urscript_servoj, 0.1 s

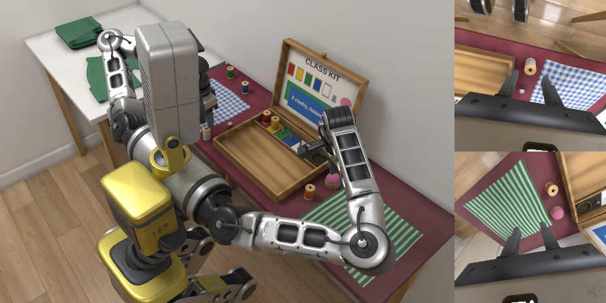R joints 137 65 -107 120 -72 100 -106, 363 -282 162, 19 -7 -98, 36 93 0, 40. L joints 139 59 -119 135 -67 83 -116, 308 209 84, 8 0 -100, 7 100 0, 48. Torso joints 237. Base. Camera -286 -614 934, 45 55 -70, 75 -66 -3
servoj([2.3870, 1.1395, -1.8594, 2.0881, -1.2519, 1.7529, -1.8532]) # right
rq_move(162) # right
servoj([2.4316, 1.0357, -2.0838, 2.3546, -1.1778, 1.4404, -2.0165]) # left
rq_move(144) # left
set_torso([0.237])
set_base([0.000, 0.000, 0.0000])

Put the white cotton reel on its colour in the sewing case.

servoj([2.3867, 1.1383, -1.8596, 2.0874, -1.2518, 1.7528, -1.8530]) # right
servoj([2.4047, 1.0388, -2.0970, 2.3687, -1.2139, 1.4195, -2.0052]) # left
set_base([0.000, 0.000, -0.0003])
